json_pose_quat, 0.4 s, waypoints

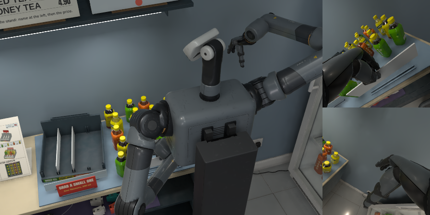R 440 -299 497, 0 0 -100, 100 -1 0, 96, tips 17 -13 122, 29 106 123, 6 107 125, -18 107 121. L 297 118 119, 6 0 -100, -100 0 -6, 0, tips 17 -39 123, 24 -54 124, 6 -54 124, -13 -41 59. Camera -858 415 1476, 73 -19 -66, -28 -96 -3
{"right": {"position": [0.440, -0.299, 0.497], "rotation": [0.001, 0.709, 0.705, 0.001], "gripper": 0.096, "thumb": [0.017, -0.013, 0.122], "index": [0.029, 0.106, 0.123], "middle": [0.006, 0.107, 0.125], "ring": [-0.018, 0.107, 0.121]}, "left": {"position": [0.297, 0.118, 0.119], "rotation": [0.020, -0.705, 0.708, -0.021], "gripper": 0.000, "thumb": [0.017, -0.039, 0.123], "index": [0.024, -0.054, 0.124], "middle": [0.006, -0.054, 0.124], "ring": [-0.013, -0.041, 0.059]}}

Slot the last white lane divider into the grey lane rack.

{"left": {"position": [0.335, 0.172, 0.216], "rotation": [0.022, -0.785, 0.619, -0.020], "thumb": [0.021, -0.064, 0.111], "index": [0.023, -0.040, 0.118], "middle": [0.006, -0.043, 0.118], "ring": [-0.013, -0.041, 0.058]}}
